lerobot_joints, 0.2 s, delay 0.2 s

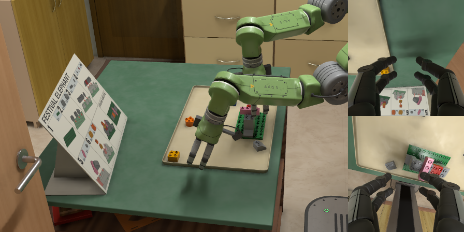R joints -45 2 69 25 138 126 -107, 404 134 891, -9 -3 -100, 30 -95 1, 58, tips 18 -37 147, 18 37 146, -18 37 146, -18 -37 146. L joints 24 -2 34 72 40 -102 -83, 550 365 840, 35 -1 -94, 3 100 0, 39, tips 19 27 147, 18 -27 147, -18 -27 146, -18 27 146. Torso joints 748. Base. Camera 264 1584 1762, 23 -82 -53, -97 -23 -7
{"right_j1.pos": -44.6, "right_j2.pos": 1.9, "right_j3.pos": 69.0, "right_j4.pos": 25.3, "right_j5.pos": 137.6, "right_j6.pos": 126.1, "right_j7.pos": -107.0, "right_grip.pos": 46, "right_thumb_x.pos": 17.9, "right_thumb_y.pos": -37.1, "right_thumb_z.pos": 146.8, "right_index_x.pos": 18.4, "right_index_y.pos": 36.7, "right_index_z.pos": 146.3, "right_middle_x.pos": -18.4, "right_middle_y.pos": 37.0, "right_middle_z.pos": 146.5, "right_ring_x.pos": -18.4, "right_ring_y.pos": -37.3, "right_ring_z.pos": 146.1, "left_j1.pos": 23.9, "left_j2.pos": -2.5, "left_j3.pos": 34.1, "left_j4.pos": 71.8, "left_j5.pos": 40.4, "left_j6.pos": -102.2, "left_j7.pos": -83.2, "left_grip.pos": 31, "left_thumb_x.pos": 18.8, "left_thumb_y.pos": 27.4, "left_thumb_z.pos": 146.6, "left_index_x.pos": 18.4, "left_index_y.pos": -27.4, "left_index_z.pos": 146.6, "left_middle_x.pos": -18.4, "left_middle_y.pos": -27.2, "left_middle_z.pos": 146.4, "left_ring_x.pos": -18.4, "left_ring_y.pos": 27.1, "left_ring_z.pos": 146.2, "t1.pos": 747.5, "forward.pos": 0.0, "left.pos": 0.0, "turn_left.pos": 0.0}

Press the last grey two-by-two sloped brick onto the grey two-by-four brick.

{"right_j1.pos": -50.0, "right_j2.pos": 20.6, "right_j3.pos": 46.0, "right_j4.pos": 17.0, "right_j5.pos": 144.6, "right_j6.pos": 116.7, "right_j7.pos": -110.7, "right_grip.pos": 47, "right_thumb_x.pos": 18.0, "right_thumb_y.pos": -37.5, "right_thumb_z.pos": 146.9, "right_index_x.pos": 18.4, "right_index_y.pos": 37.2, "right_index_z.pos": 146.3, "right_middle_x.pos": -18.4, "right_middle_y.pos": 37.6, "right_middle_z.pos": 146.5, "right_ring_x.pos": -18.4, "right_ring_y.pos": -37.5, "right_ring_z.pos": 145.9, "left_j1.pos": 23.7, "left_j2.pos": -2.7, "left_j3.pos": 34.2, "left_j4.pos": 71.9, "left_j5.pos": 40.3, "left_j6.pos": -102.2, "left_j7.pos": -83.0, "left_grip.pos": 31, "left_thumb_x.pos": 18.8, "left_thumb_y.pos": 27.9, "left_thumb_z.pos": 146.8, "left_index_x.pos": 18.4, "left_index_y.pos": -27.9, "left_index_z.pos": 146.1, "left_middle_x.pos": -18.4, "left_middle_y.pos": -27.3, "left_middle_z.pos": 146.4, "left_ring_x.pos": -18.4, "left_ring_y.pos": 27.1, "left_ring_z.pos": 146.2, "t1.pos": 747.6, "forward.pos": 0.0, "left.pos": 0.0, "turn_left.pos": 0.0}
